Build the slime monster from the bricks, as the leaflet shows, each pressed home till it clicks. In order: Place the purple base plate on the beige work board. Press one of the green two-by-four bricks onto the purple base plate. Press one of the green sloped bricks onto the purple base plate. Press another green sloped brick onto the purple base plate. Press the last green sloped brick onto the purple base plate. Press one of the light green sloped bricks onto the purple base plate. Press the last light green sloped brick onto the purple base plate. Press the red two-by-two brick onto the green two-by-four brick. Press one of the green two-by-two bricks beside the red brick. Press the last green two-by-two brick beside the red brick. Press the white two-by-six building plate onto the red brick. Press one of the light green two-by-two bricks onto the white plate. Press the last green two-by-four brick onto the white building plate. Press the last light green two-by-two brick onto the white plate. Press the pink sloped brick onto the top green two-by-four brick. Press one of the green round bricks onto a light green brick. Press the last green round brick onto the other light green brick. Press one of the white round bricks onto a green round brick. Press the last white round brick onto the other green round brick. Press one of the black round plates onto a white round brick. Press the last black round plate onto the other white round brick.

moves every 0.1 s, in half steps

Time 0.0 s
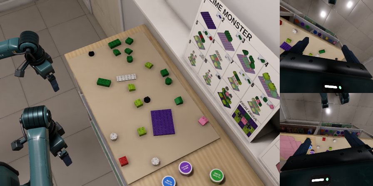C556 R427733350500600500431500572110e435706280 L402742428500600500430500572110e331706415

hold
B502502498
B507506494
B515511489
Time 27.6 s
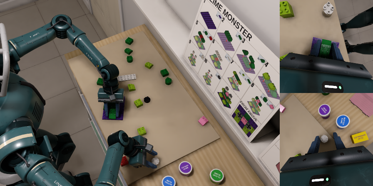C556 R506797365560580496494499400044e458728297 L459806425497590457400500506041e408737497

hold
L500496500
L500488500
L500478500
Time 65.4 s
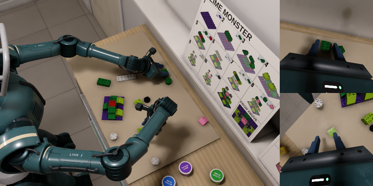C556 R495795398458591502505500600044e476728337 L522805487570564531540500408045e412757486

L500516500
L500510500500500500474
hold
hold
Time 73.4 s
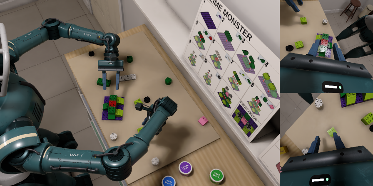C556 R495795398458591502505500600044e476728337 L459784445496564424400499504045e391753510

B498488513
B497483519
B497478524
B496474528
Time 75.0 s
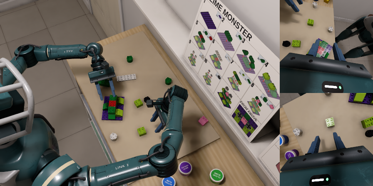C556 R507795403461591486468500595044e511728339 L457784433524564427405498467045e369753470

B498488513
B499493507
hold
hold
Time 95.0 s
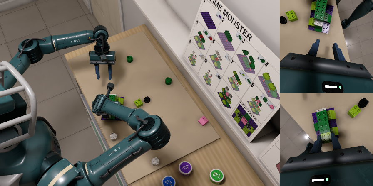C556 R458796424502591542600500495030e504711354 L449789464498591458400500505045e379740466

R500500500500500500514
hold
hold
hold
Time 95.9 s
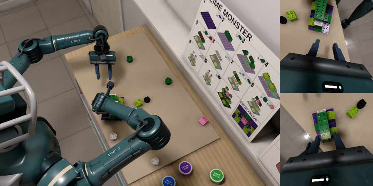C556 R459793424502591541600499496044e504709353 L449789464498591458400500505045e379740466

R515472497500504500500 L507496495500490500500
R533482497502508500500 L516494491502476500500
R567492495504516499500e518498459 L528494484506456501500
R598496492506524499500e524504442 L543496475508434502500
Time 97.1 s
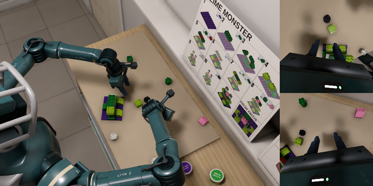C556 R523793419530584545584500445047e515719325 L478792449527596496488500401045e389735461

R625516490507530495500 L550532470501418506500
R625516490508530494500e503516507 L545534473501426506500
R617518490506530493500e501514515 L533536481499444506500
R604518493505526495500e500516525 L521536488498466502500
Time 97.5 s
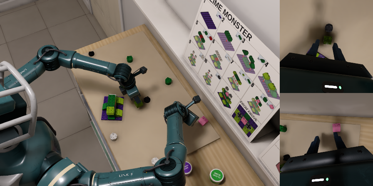C556 R551797417543581540569500427047e515724326 L488799443521597510541500409045e403736451

R575522495503518497500e500520518 L509526496500484500500
R548522497503512497500e500520516 L502510498
R522516501
hold
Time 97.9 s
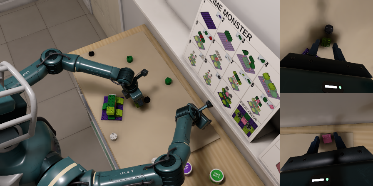C556 R563802416548579538561500421047e515727330 L489802442520597511548500412045e405738449

hold
hold
R498510500 L500514500
R498518500500498500500 L500526498500498500500
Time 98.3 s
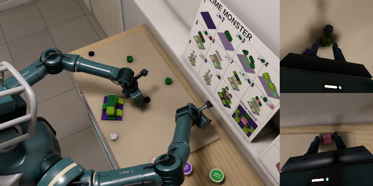C556 R562802416549579538561500421047e515728330 L489803442520597511548500412045e405739449

R498524500 L500528498
R498524500 L500524500
R500516500 L500516500
R500508500500500500471 L500508500500500500474
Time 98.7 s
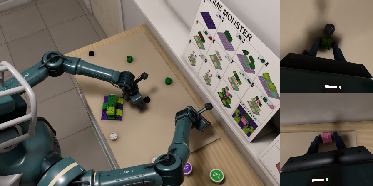C556 R562807416548579538562500421047e515730331 L489809442520597511548500413045e406741448

hold
hold
hold
hold
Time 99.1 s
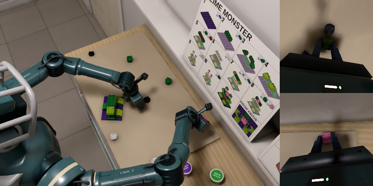C556 R562807416548579538562500421030e515730331 L489809442520597511549500413031e406741448

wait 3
L500498500
L500490500
L500480500
L500468500
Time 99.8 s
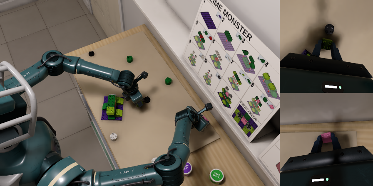C556 R562807416548579538562500421030e515730331 L489806442520597511549500413031e406740449

L498460500500502500500
L493460503500514500500
L487462505500528500500
L475466509498548502500
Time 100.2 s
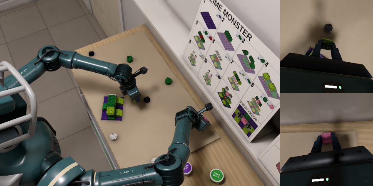C556 R562807416548579538562500421030e515730331 L487797443521597508534500406031e403736451

L468470513498568502500
L462472514500580500500
L460472515500586500500
L460474515500588500500
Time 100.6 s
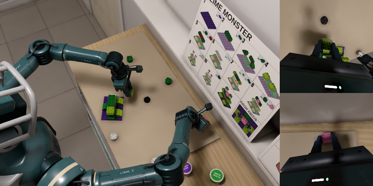C556 R562807416548579538562500421030e515730331 L478790446522597494473500404031e393734459

L460476515500588500500
L458480515500588500500
L458486515500588500500
L460494515500588500500
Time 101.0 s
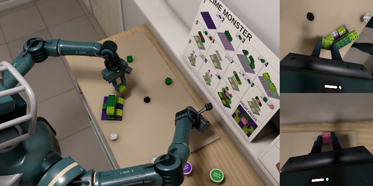C556 R562807416548579538562500421030e515730331 L469786449513597482419500442031e387735462

L461500516500586500500
L464502514500580500500
L466506513500572500500
L475526509500552500500
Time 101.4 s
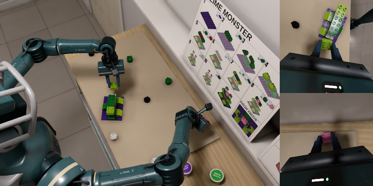C556 R562807416548579538562500421030e515730331 L461788452502597477400500495031e386736463

L487542505500530500500
L494530501500514500500
L498510500
hold
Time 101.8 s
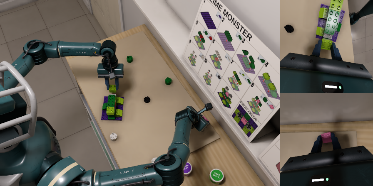C556 R562807416548579538562500421030e515730331 L460793453499597477400500505031e385739463

hold
L498504491
L496508481500500502500
L495512478
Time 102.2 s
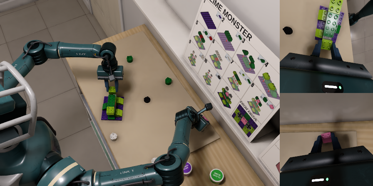C556 R562807416548579538562500421030e515730331 L459794450499597477400500505031e385739463

L496514481
L502510490
L507510497
L504518499
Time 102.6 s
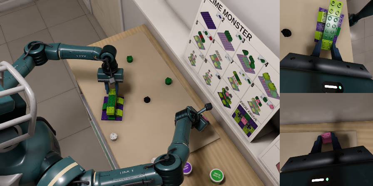C556 R562807416548579538562500421030e515730331 L459796448498597477400499505031e386740463

L498522502502500500500
L496522501
L496524501
L498514502
L498506502
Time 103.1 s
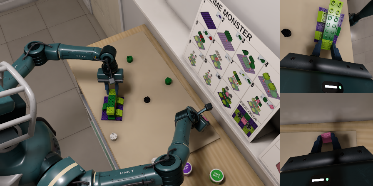C556 R562807416548579538562500421030e515730331 L459796448499597478400500505031e385741463

L498504502500500500500
L498502502
hold
hold
L498502502500500502514
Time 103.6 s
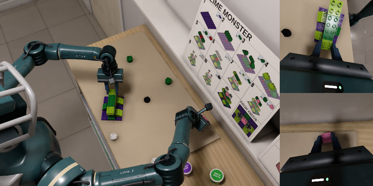C556 R562807416548579538562500421030e515730331 L459796448499597478400500505031e385741463

hold
hold
L502500498
R500494500 L502496500
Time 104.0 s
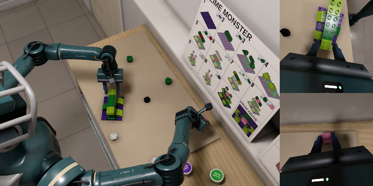C556 R562807416548579538562500421030e515730331 L459797449498597477400499505045e385741463

R500484500 L500486500
R500472500 L500474500
R500464500 L500466500
R491462502500494500500 L502468509498494500500
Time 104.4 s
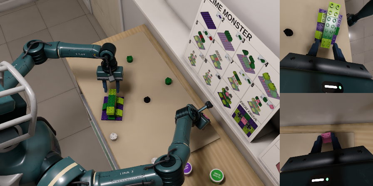C556 R562802416548579538562500421030e515728329 L459791449498597477400499505045e385738463

R476468505500484500500 L507480522494482499500
R453474510500466500500e500480471 L516492547486464499500
R425480515500446500500e500482463 L525502571478442497500
R405482521500434500500e500490463 L528510591473428492500
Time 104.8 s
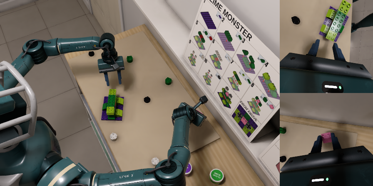C556 R552796418537579549580500440030e516724323 L462789459507595468403500477045e385739463

R394484523500428500500e500498471 L530514599472422487500
R390484522500424500500 L533516604473418484500
R390484522500422500500 L533518604476416480500
R388486523500422500500 L533520604481416475500
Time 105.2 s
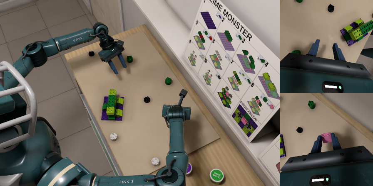C556 R528792423505579561600499492030e516725318 L469792481540584464434499425045e382745464

R390486522500424502500 L533520606486416472500
R388486522500422502500 L534520602488418471500
R390486522500422500500 L530520591494426472500
R390486522500422500500 L525522571499442477500
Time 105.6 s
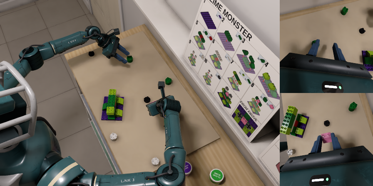C556 R504789427470579554587500549030e516730324 L475797503571570492489500401045e375752465

R390486522500424500500 L516526547500462484500
R390488522500424500500e486506581 L509522525500480492500
R390488522500424500500e477502591 L504510509501492496500
R397492521502428500500 Le499492504
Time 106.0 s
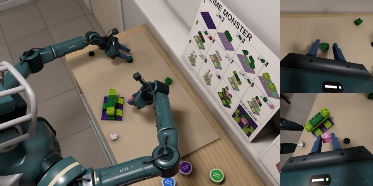C556 R479786432445579528546500589030e513732342 L478801510577564506508499400045e375756464

R405498519502434500500
R427504514500448500500 L502496500502500500500
R453510510500466500500
R476506505500482500500
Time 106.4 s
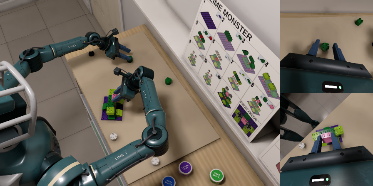C556 R463786435438579504507500600030e506734359 L478801510576564506508500400045e375754465

R492502500
hold
R500502500
hold
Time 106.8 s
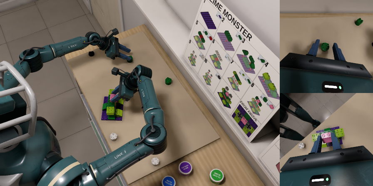C556 R461787435438579503505500600030e505734360 L478801510576564506508500400045e375754465

hold
R493504503 L500504500500492500500
R485510503498500500500 L500510502500486500500
R479516501 L500516500
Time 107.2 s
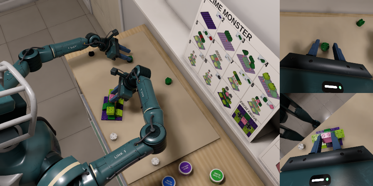C556 R460788436439579502505501600030e504735361 L478802510576564510513500401045e374754465

R482518500 L500522500
R494508501 L500524500
R504500501 L502522500
R502500502 L500516500
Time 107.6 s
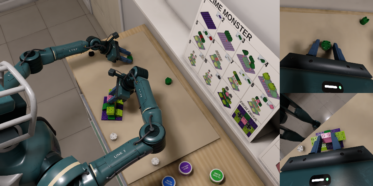C556 R458789436439579502505501600030e504735361 L478807510576564511514500401045e375756464

R496504501 L500508500500498500474
R497512497498500498500
R499522496
R501528496498500498500
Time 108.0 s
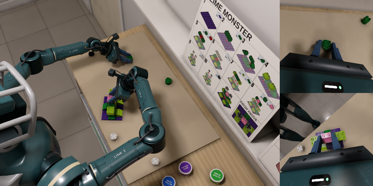C556 R458790436439579502505501600030e504736361 L478808510576564512515500401031e375757464

hold
R501514496
R500506498498500500500
R500502498
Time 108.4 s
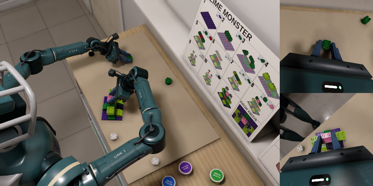C556 R458790436439579502505501600030e504736361 L478808510576564512515500401030e375757464

hold
hold
R500502498498500500514
hold
hold
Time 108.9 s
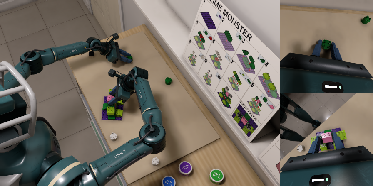C556 R458790436439579502505501600044e504736361 L478808510576564512515500401030e375757464

hold
R500494500 L500496500
R500488500 L500486500
R500478500 L500472500
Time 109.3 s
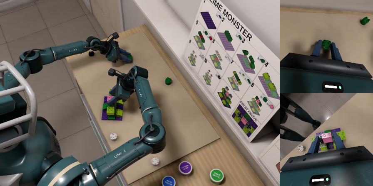C556 R458788436439579502505502600044e504735361 L478806510576564512515500401030e374756464

R500470500 L500460500
R507472504500506500500 L498456491500508500500
R520480511500518500500 L493460478500520500500
R542488524502536500500 L488466454500538500500
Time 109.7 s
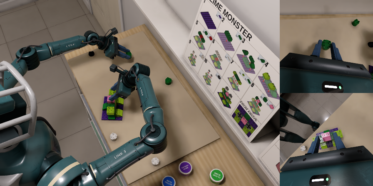C556 R461783437440579508515502599044e505732360 L477797507576564503504500400030e372752466

R567494538502558500500 L480470428500560500500
R586504546500574500500 L472472407500576500500
R595516551500582500500e516488467 L468474396498584500500
R599522553500584500500e509484478 L467476392498588500500
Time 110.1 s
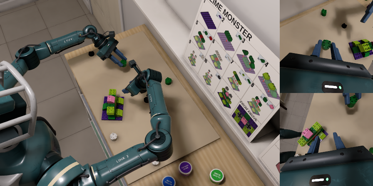C556 R480785448454579540566501575044e509731353 L471791486566565461449500414030e371752466

R599524553500584500500 L467476392498588500500
R597526553500586498500 L467476392500588500500
R597526553502586498500 L467478392500590500500
R597528553502586498500 L468486398500584502500
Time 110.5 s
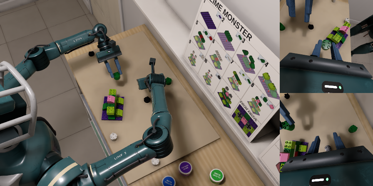C556 R502791460487579560598501519044e508726354 L464786463528564429407501464030e384749462

R597530553500586500500 L472496407500576502500
R593528552500582498500e451492577 L478504427500562500500
R585528548498574498500e450526573 L484508453500540500500
R565532538500558498500e456544566 L492508473500522500500
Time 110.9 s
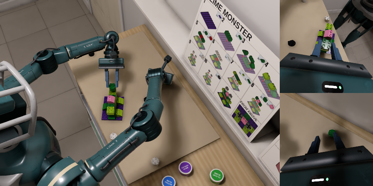C556 R521797471522579557593501462044e499726368 L460786449498564424400500503030e394748457

R544536524500540498500e465548545
R524530512498522498500e477540530
hold
R502502500500502500500
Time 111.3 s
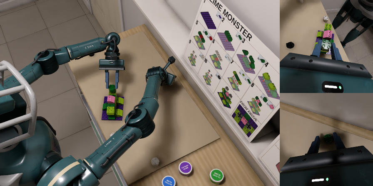C556 R526801473531579553586500450044e493734374 L459787448496564424400500505030e395748456

R500500500
hold
R500510500500502498500 L499504496
R502522498500508500500 L497510485500498502500
